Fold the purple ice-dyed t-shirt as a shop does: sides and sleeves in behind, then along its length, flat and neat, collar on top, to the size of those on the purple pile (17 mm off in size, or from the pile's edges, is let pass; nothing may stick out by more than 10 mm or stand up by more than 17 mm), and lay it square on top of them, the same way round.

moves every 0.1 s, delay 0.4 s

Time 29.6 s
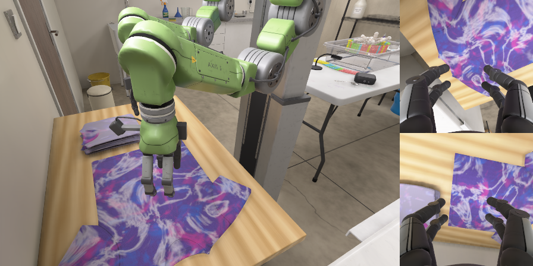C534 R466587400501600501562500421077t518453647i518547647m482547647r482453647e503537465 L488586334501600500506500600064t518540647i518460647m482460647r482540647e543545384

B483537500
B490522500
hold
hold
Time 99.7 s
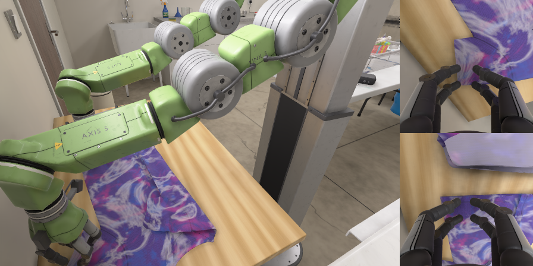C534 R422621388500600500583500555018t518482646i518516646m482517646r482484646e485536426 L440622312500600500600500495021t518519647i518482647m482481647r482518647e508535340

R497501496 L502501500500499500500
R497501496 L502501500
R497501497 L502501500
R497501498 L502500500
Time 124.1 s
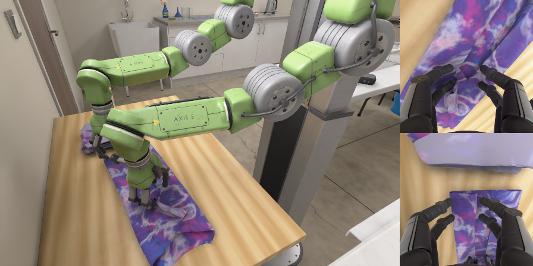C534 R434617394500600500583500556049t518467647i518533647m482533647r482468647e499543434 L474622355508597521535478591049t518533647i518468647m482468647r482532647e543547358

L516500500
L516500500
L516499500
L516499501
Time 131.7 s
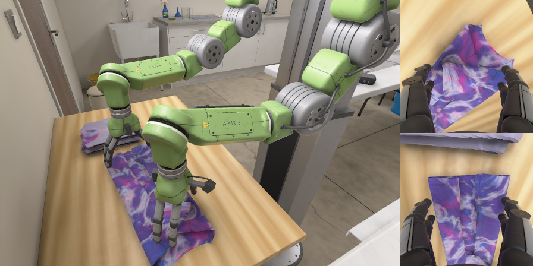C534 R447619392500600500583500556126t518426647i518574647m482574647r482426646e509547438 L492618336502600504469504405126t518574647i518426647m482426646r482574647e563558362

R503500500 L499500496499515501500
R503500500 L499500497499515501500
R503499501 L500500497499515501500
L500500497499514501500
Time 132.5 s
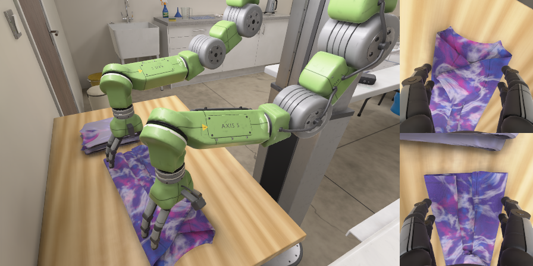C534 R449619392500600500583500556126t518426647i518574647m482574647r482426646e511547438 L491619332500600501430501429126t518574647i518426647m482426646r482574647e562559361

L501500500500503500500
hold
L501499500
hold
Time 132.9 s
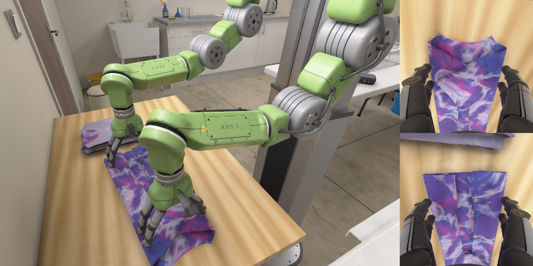C534 R450619392500600500583500556126t518426647i518574647m482574647r482426646e511547439 L490619331500600500418500443126t518574647i518426647m482426646r482574647e562560361

R501500501 L501500501
R501502501 L500502501
R501503501 L500503501
R501503500 L500504501
R501504500 L501504501
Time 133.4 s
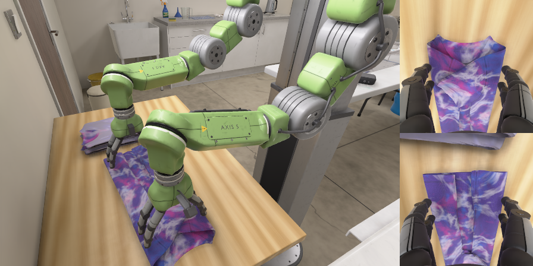C534 R450619392500600500583500556126t518426647i518574647m482574647r482426646e511547439 L490619330500600500417500444126t518574647i518426647m482426646r482574647e561560361

R501505500 L500504501
R501505501 L500504501
R501504501 L500505501
R500505501 L500505501
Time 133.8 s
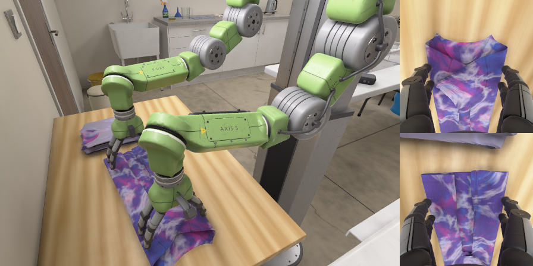C534 R450620392500600500583500556126t518426647i518574647m482574647r482426646e511547439 L490621331500600500417500444126t518574647i518426647m482426646r482574647e561560361

R500505500 L500505501
R501505501 L500505500
R501504501 L501505500
R501504501 L501504501
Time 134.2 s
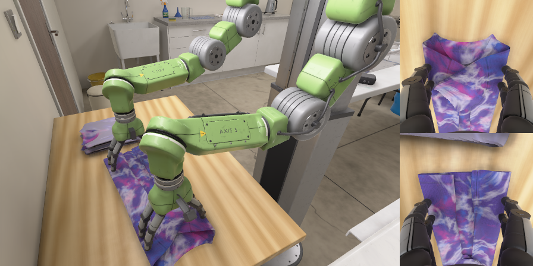C534 R450622392500600500583500556126t518426647i518574647m482574647r482426646e511548438 L490623331500600500417500444126t518574647i518426647m482426646r482574647e561561361

R501504500 L501503501
R501503500 L500503501
R500502500e499496499 L500503501
R501502501
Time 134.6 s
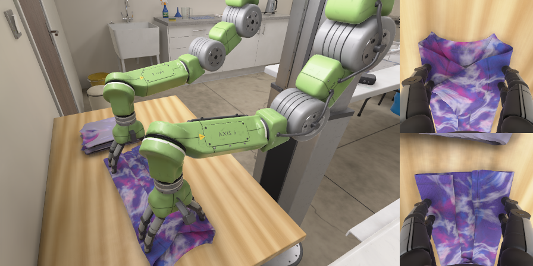C534 R450625392500600500583500556126t518426647i518574647m482574647r482426646e511549438 L490625331500600500417500444126t518574647i518426647m482426646r482574647e561561361

R501501501
hold
Lt500499500
hold
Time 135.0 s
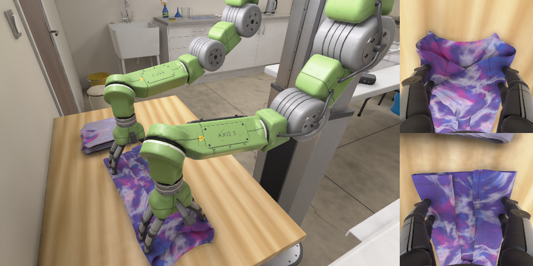C534 R450626392500600500583500556126t518426647i518574647m482574647r482426646e510549438 L490626331500600500417500444126t518574647i518426647m482426646r482574647e561561361

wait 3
Rm500499500
hold
Lm500501501
Rt501500500 Lt500499501
Li500501500
Rr500501501
hold
hold
Li500501501
Lt500499500
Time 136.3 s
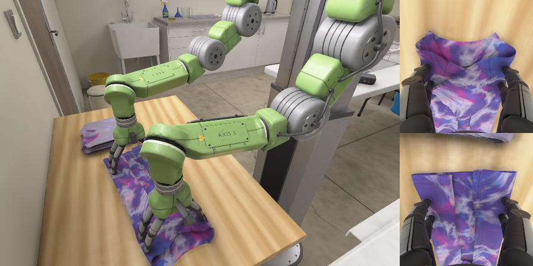C534 R450626392500600500583500556126t519426647i518574647m482574646r482426646e510548438 L490626331500600500417500444126t518574647i518426646m482426647r482574646e561561361

Rt499501499i500500499r500501500
Rt499501500
Lm500502500
hold
Ri500500501
R500500500 L501501501500499500500i500502500m500501500
R499500499500499500500 L503501502500498500500
R497500498500497500500m500500501 L504501503500497500500
R497500498500496500500 L505501503500496500500
R496500498500496500500m500499501 L505501503500496500500
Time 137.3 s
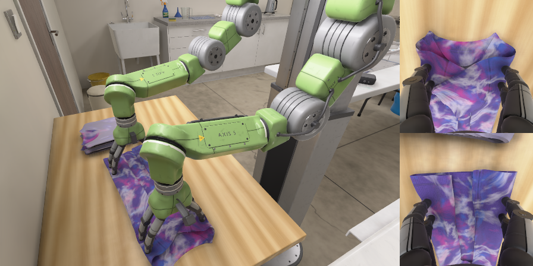C534 R450626392500600500583500556126t518426646i518574646m482574646r482426647e510548438 L490626331500600500417500444126t518574647i518426647m482426646r482574646e561561361

R496500498500496500500t501499500 L506501504500496500500i500499500r500499501
R496500497500496500500 L506501505500495500500m500499500
R496500497500495500500i500498500 L506501505500495500500
R496500497500495501500m500498500 L507501505500495500500
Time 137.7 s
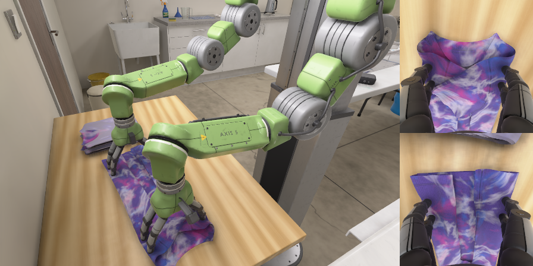C534 R449626391500600500580500559126t518427647i518575646m482575647r482426647e509548437 L491626332500600500419500441126t518574647i518428647m482427647r482574646e562561361

R496500497500495501500 L507501505500495500500r500498500
R496500496500495500500 L507501505500495500500
R496500496500494500500t499500500 L507501506500494500500
R496500496500494500500i500500501 L507501506500494500500
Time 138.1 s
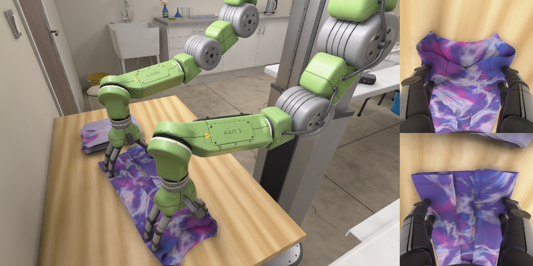C534 R447626390500600500576500564126t519426646i518574647m482575647r482426647e507547436 L493626333500600500423500436126t518574647i518426647m482426646r482574647e564561362

R496500496500494500500t499501500i500501500r500500499 L507501507500494500500
R496500496500494500500 L507501507500494500500
R496500496499494501500 L507501507500494500500m500499500
R496500495499494501500r500499500 L508501508500493500500i500499501r500500501
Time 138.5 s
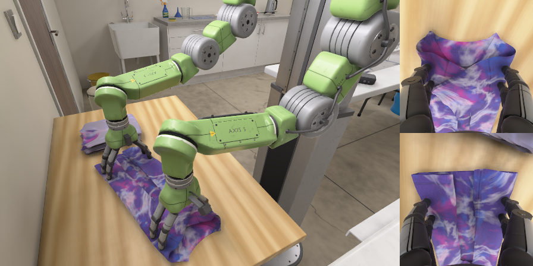C534 R445626388500600500571500570126t519426646i518573646m482574647r482426647e505546434 L495626335499600500429500430126t518574647i518426647m482426646r482573647e567560363

R496500495500494500500 L508501509500493500500t501500500
R496500496500495500500i500499501 L506501507500494500500
R498500498500497500500m500499501 L504501504i500501500m500501501r500499500
R500500500t501499500
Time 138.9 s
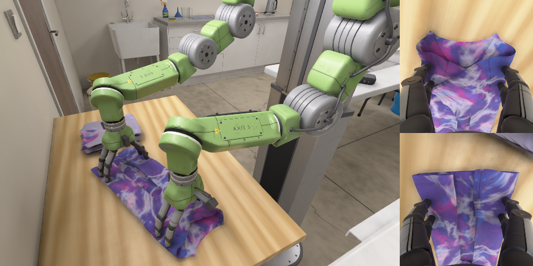C534 R443626386500600500565500576126t518427647i518575646m482574646r482427646e503545432 L497626338500600500435499424126t518574647i518426646m482426646r482573647e570560364

Ri500498500 Lt499500500r500500499e499507499
Ri500498500
Li500501500
hold
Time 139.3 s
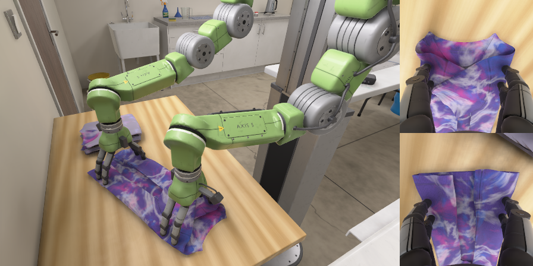C534 R442626385500600500560500580126t518427646i518575647m482574646r482426646e501544430 L499626340500600500440500420126t519574646i518426647m482425647r482574647e572560365

Lt500499500m500501499
R500500500500499500500 L502501502500499500500
R498500498500496500500 L505501505500496500500
R497500495500494500500i500500501m500499500 L507501508500494500500i500501500
R497500494499493501500t499501501 L508501510500493500500
R497500495499493501500 L507501510500493500500t500499501m500499500r500499501
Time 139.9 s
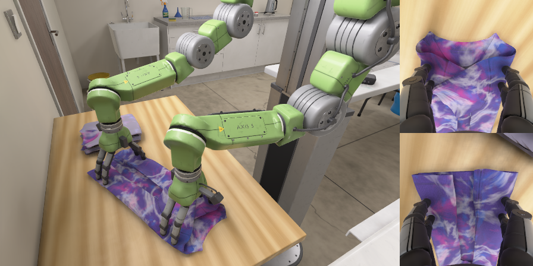C534 R442626385500600500560500580126t519426646i518574646m482574647r482426646e501544430 L499626340500600500440500420126t518574646i518426647m482426647r482574646e572561365

R497500495500493500500 L507501510500493500500
R497500495500493500500e495496495 L507501510500493500500e508503501
R497500494500493500500t500500499i500498500 L507501511500493500500
R498500494500493500500 L507501511500492500500i500499500
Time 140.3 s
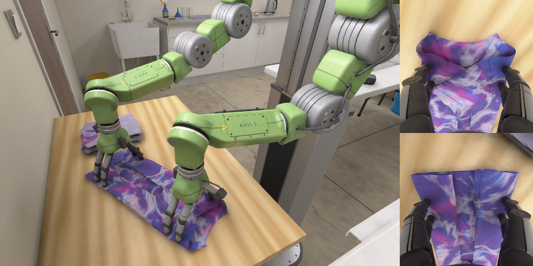C534 R441626383500600500555500584126t519426647i518575647m482574647r482426646e499543429 L501626342500600500445500416126t518574646i518427647m482427646r482574646e574560366

R498500494500492500500i500498500 L508501511500492500500
R498500495500492501500 L507501511500493500500
R499500495499493501500 L507501512500493500500
R499499494499493500500 L507501512500493500500m500500501
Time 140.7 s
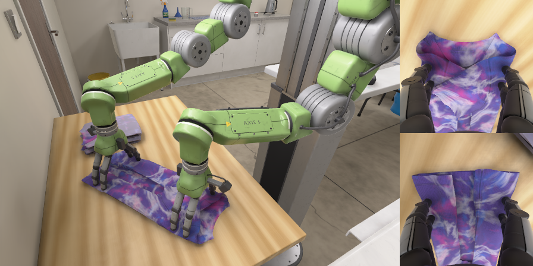C534 R439626381500600500546500589126t518426647i518575647m482574646r482426646e497542427 L503626346500600500454500411126t518574647i518427647m482426646r482574647e578561366

R499499494500493500500 L507501512500492500500
R499500494500493500500 L506501512500492500500
R500501495500493500500i500500501 L505501512500493500500t500498500
R500499495499493500500i500501500 L506501512500493500500
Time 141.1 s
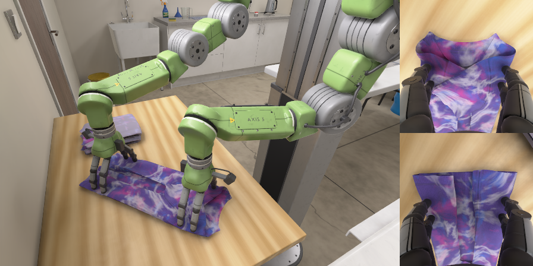C534 R438626378500600500536500593126t518426646i518573647m482574646r482426646e496541425 L505626350500600499463499407126t518574647i518426647m482426646r482574647e581560366

R501500495500493500500 L506501512500493500500
R501500495500493500500i500499500 L506501512500493500500r500499500
R501500495500494501500 L506501512500493500500
R501500496499494501500 L505501512500493500500m500500499
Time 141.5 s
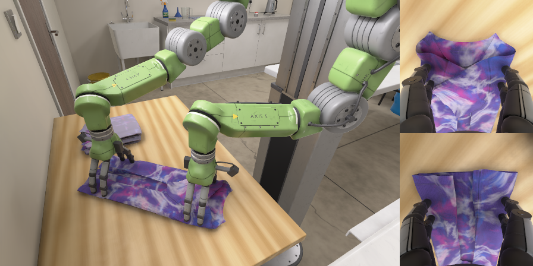C534 R438626375500600500527500596126t518426646i518574647m482574647r482426646e494539423 L508626355500600499473499404126t518574647i518426647m482426647r482574647e584559366

R501500496500494500500 L504501512500494500500t501500500
R502500496500493500500 L504501512500494500500
R502499495500493500500 L504501512500494500500i500501500
R502500496499494500500 L504501512500494500500t500500501
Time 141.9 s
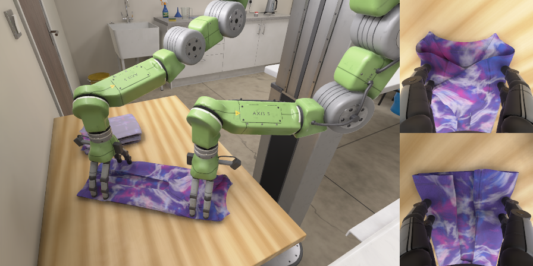C534 R438626373500600500517500598126t518426646i518574647m482574647r482426646e493538421 L509626359500600500483499401126t518573646i518426647m482426647r482573647e586558365

R502500496499495500500 L505501511500494500500
R502500497500495500500 L505501511500494500500
R503500497500494500500 L504501511500494500500
R503500497500494500500 L503501511501494499500
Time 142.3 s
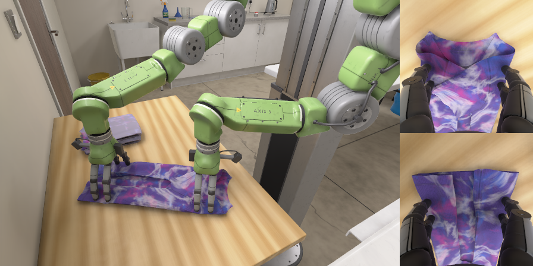C534 R438626371500600500508500600126t518426646i518574646m482574647r482426646e493538419 L511626364500600499491499400126t519573646i518426647m482426646r482574647e588558363

R503500497500495500500 L503501510501495499500t499499500i500499500
R502499497500496500500 L503501510500495500500r500500501
R503500497499496500500r500500501 L503501509500495500500
R503500498499496500500 L503501509500496500500
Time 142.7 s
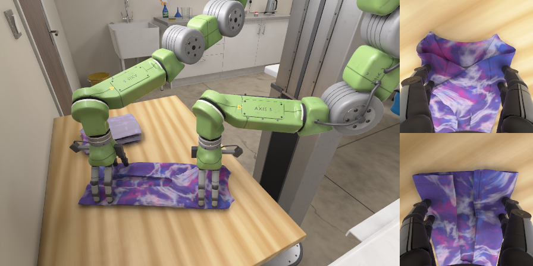C534 R439626369500600500500500600126t518426646i518574646m482574646r482426646e493537418 L512626368499600499500499400126t519574647i518427647m482426646r482574647e589557362

R503500498500496500500 L503501509500496500500r500499500
R503500498500496500500r500501500 L503501508500496500500m500500501
R503500498500496500500 L502501508500496500500r500499500
L502501506r500499500
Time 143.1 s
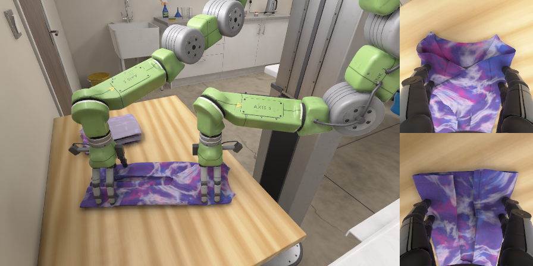C534 R440626368500600500494500600126t518426646i518574646m482574646r482426646e493537418 L513626371500600500507500400126t518574647i518426647m482426646r482575647e589557360

R501500500500499500500 Lt501498500
R501499501 L501500502
R501497501 L501499502
R501494501m500499501 L501496502
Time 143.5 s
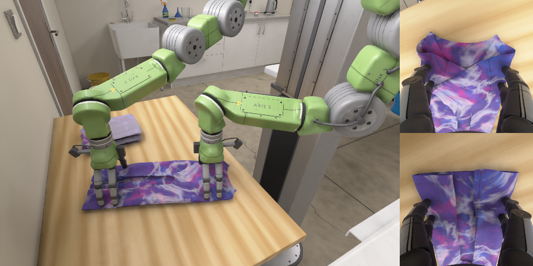C534 R441626367500600500488500599126t518426646i518574646m482574646r482426647e493537417 L513626374500600499512499401126t518574647i518426647m482426647r482574647e588556359

R501492501 L501493501t500500501
R500489501m500501500 L501490501m500500499
R500488501 L501489501t500501500r500501500
R500487501 L500488501
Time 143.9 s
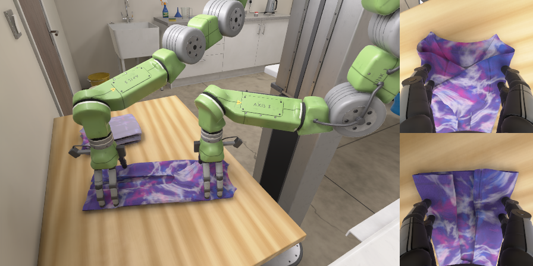C534 R441626367500600500487500599126t518426646i518574646m482574647r482426647e493537417 L513626375500600500513500401126t519573646i518426647m482426647r482574647e588556359

R501488501 L500487501
R501488500 L500488500
R501489501 L501489500
R500491501 L501491501
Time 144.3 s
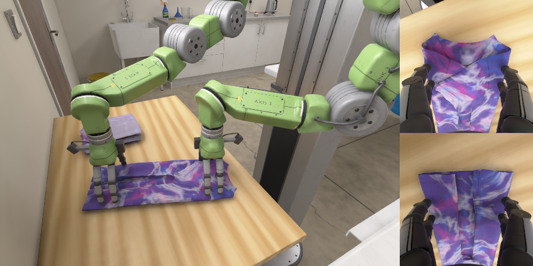C534 R441622367500600500487500599126t518426646i518574647m482574647r482426647e494536418 L514622375500600499513499401126t519573647i518426647m482427647r482574647e589556359

hold
hold
hold
R500499501500502500500t500506500i500495500m500495500r500505500e499494500 L497499498500501500500t500495500i500505500m500506500r500494500e497494502
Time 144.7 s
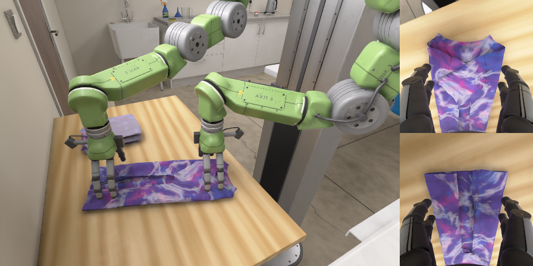C534 R441617367500600500487500599126t518426646i518574647m482574647r482426647e495535419 L513617375500600499513499401126t519574647i518426647m482426646r482575647e589554359

R500499502500505500500t500511500i500489500m500489500r500511500 L494498496500503500500t500489500i500511500m500511500r500489500e495495504
R499500503500507500500t500512500i500488500m500489500r500511500 L492498495500505500500t500488500i500512500m500512500r500489500e493499505
R499501504500507500500t500510500i500489499m500490499r500511499 L491499496500506500500t500490500i500511500m500512500r500490500
R498499503499508501500t500507500i500489499m500490499r500511499 L490498495500506500500t500494500i500511500m500512500r500489500
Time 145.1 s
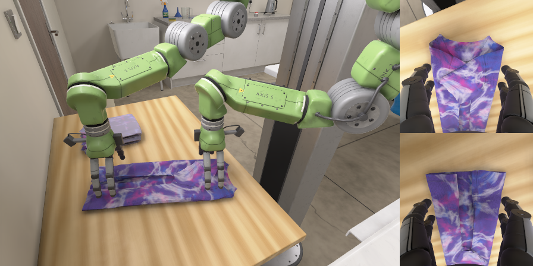C534 R441616367500600500487500599126t518426646i518574647m482574647r482426647e495535419 L514616375500600499513500401126t519574647i518426647m482426646r482575647e589554359

R498499504500509500500t500505500i500489500m500490500r500511500 L490499495500506500500t500495500i500511500m500512500r500489500
R498500504500510500500t500505500i500487500m500489500r500512500 L489498495500506500500t500495500i500511500m500512500r500490500
R498500504500510500500t500505500i500487500m500488500r500513500 L489498495500507500500t500494500i500511500m500512500r500490500
R499500504500510500500t500507500i500488500m500489500r500512500 L488498494500508501500t500493500i500511500m500512500r500489500
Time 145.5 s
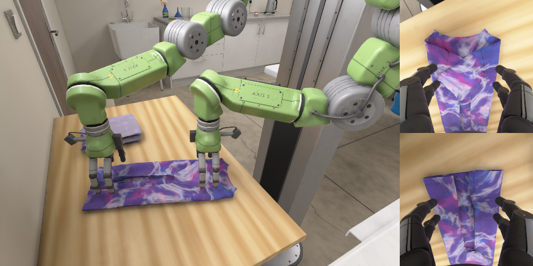C534 R440616367500600500495500600106t518439647i518561647m482562647r482438647e495534419 L510616373500600500507500400107t519561647i518438647m482439647r482562647e586553360

R498500504500511500500t500508500i500488500m500488500r500512500 L488499494499508501500t500492500i500511500m500512500r500489500
R498500504500511500500t500509500i500488500m500488500r500512500 L487498494499508500500t500491500i500512500m500512500r500489500
R497500505500512500500t500509500i500488500m500488500r500512500 L486499494500508500500t500491500i500512500m500512500r500488500
R497500505500512500500t500509500i500488500m500488500r500512500 L485498494500508500500t500491500i500512500m500512500r500488500
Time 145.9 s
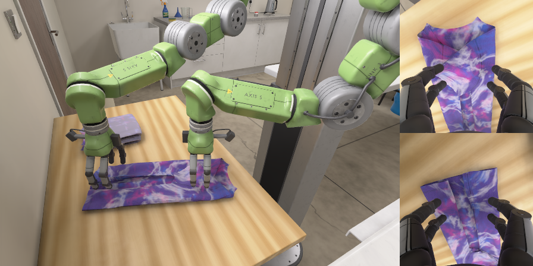C534 R439617369500600500509500600085t518446647i518547646m482549647r482452647e494534419 L505615371500600500498500400087t519554647i518451647m482453647r482550647e582554362

R497500505500512500500t500510500i500488500m500488500r500512500 L485499494500508500500t500491500i500512500m500512500r500488500
R497500504500512500500t500512500i500495500m500489500r500505500 L484498495500509500500t500488500i500511500m500505500r500488500
R497500505500513501500t500512500i500495500m500494500r500505500 L485499495500509500500t500488500i500506500m500505500r500494500
R498500505500513501500t500512500m500496500r500503500 L484499494499510501500t500487500i500504500r500494500
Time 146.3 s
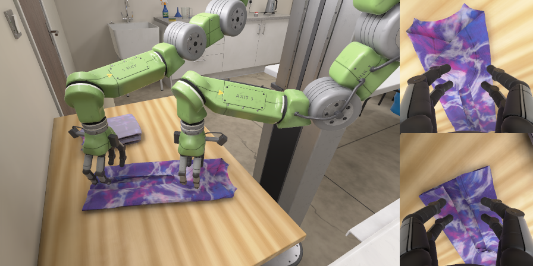C534 R438617370500600500525500597061t518456647i518533646m482536647r482466647e494535420 L500615368500600500486500401064t519544647i518464647m482467647r482537647e577555363

R498500505500513500500t500503499i500494499m500494499r500506499 L484499494499510501500t500497499i500506499m500506499r500494499
R497500505500514500500t500510497i500481494m500481494r500519494 L484499494500510500500t500489496i500519494m500518494r500481493
R497500505500514500500t500504500i500499500m500499500r500501500 L483499495500509500500t500496500i500501500m500500501r500499500
R497500505500513500500t500508498i500492497m500492497r500508497 L483499495500510500500t500491498i500509497m500508497r500491497
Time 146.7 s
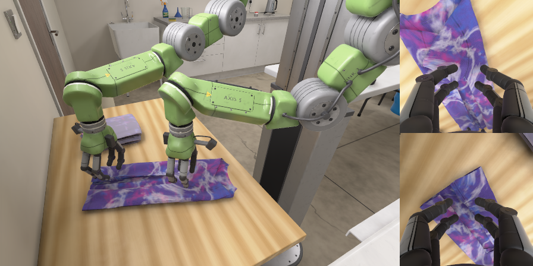C534 R436617372500600500542500591038t518470647i518524646m482523647r482476647e493536421 L493615365501600500474501404038t519531647i518477647m482477647r482524647e570556363

R497500505499513500500t500499502i500510503m500509503r500491503 L483499495499510501500t500501502i500491503m500491503r500509503
R498500505500513500500t500499501i500507502 L483500494499510501500
R498501505500513500500 L482499495500510500500i500492502
R497500505500513500500 L482499495500510500500
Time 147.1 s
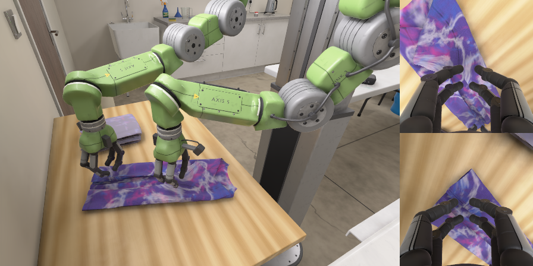C534 R435617374500600500559500581016t518480645i518511644m482512644r482488644e493537422 L486615362500600500460500408016t519520645i518488644m482488644r482512644e563557363

R497500505500513500500 L482500495500510500500
R497499505500513500500m500501500 L483500495500511501500
R498500505500513500500 L482499495500511501500
R499500505500512500500 L483500496500510500500
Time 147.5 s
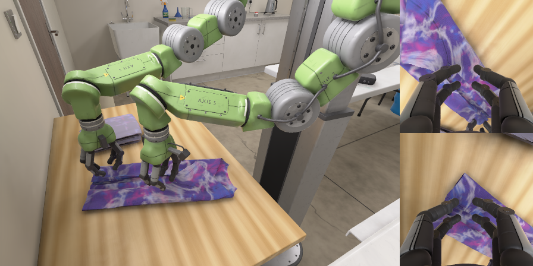C534 R433618375500600500573500568024t518479646i518520646m482519647r482480646e492537422 L478615360500600500447500415024t519521647i518481647m482481647r482519646e555557363

R499500504500512500500 L482500496500510500500
R498500504500512500500e497496500 L482500496500510501500
R497500504500511500500 L482500496499510501500
R497499504500510500500 L483500496499510500500
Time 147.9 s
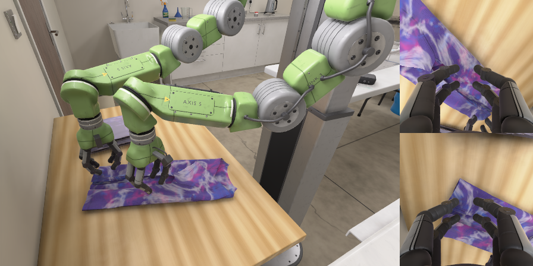C534 R432618377500600500585500553026t518479647i518521646m482521647r482479647e492538423 L471615357500600500435500424026t519521647i518479647m482480647r482521647e548556362

R498500504500510500500 L483501497500510500500
R498499504500510501500 L483500497500510501500
R499500504500509500500 L484500497500510501500
R499500503500508500500 L484500497500509501500
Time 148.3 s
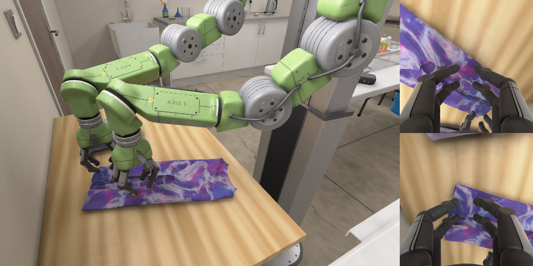C534 R431618379500600500592500538026t518479647i518521646m482521647r482479647e491537424 L463615355500600500424500435026t519521647i518479647m482480647r482521647e540554361

R499499503500508500500 L484501497500509500500
R499499503500507500500 L485501498500509500500
R500500503500506500500 L485500498500509501500
R500500501500504500500 L485501498500508501500
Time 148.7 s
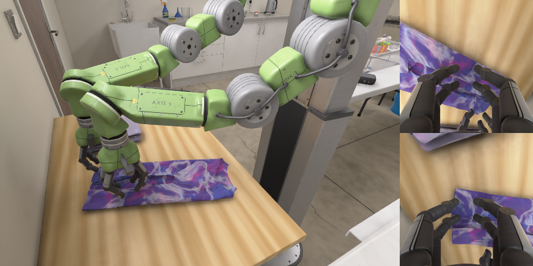C534 R429619380500600500597500525026t518479647i518521646m482521647r482479647e491538424 L456616354500600500416500446026t519521647i518479647m482480647r482521647e533553361

R501499501 L486501498499508500500
L486501499499508500500
L487500499500508501500
L488500499500508501500
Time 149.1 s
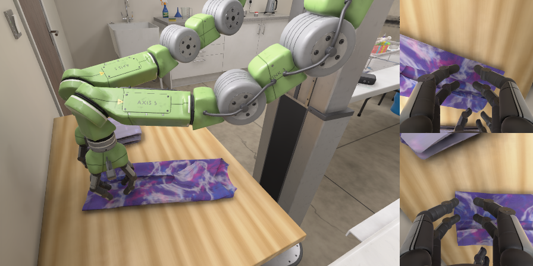C534 R429619381500600500599500515026t518479647i518521646m482521647r482479647e490538425 L449617352500600500409500458026t519521647i518479647m482480647r482521647e526550360

L488501500500507501500
L489502500500507500500
L489501500500506500500
L489500500500506500500
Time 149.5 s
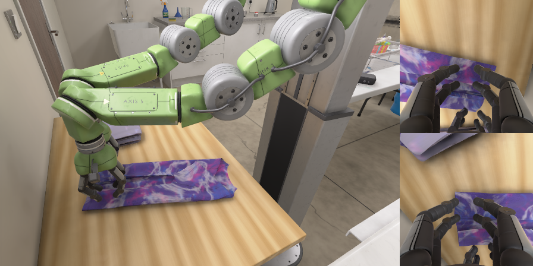C534 R429619381500600500599500513026t518479647i518521646m482521647r482479647e490538425 L442617351500600500405500469026t519521647i518479647m482480647r482521647e519547359

L491500500500506501500
L492501501500505501500
L493501501500504500500
L496500501500503500500
